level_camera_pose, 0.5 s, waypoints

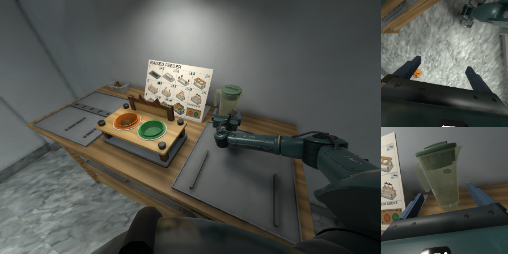R 193 430 593, 29 5 95, 96 -1 -29, 106. L -455 259 14, 0 100 1, 43 1 -90, 110. Base. Head -15 42. Camera 532, 0 67 74, 100 0 0
R548607398529505595596499471106 L386565253500600501543501410110 B500500500 E500500

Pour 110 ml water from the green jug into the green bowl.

R555595381529505595596499471106 E499500
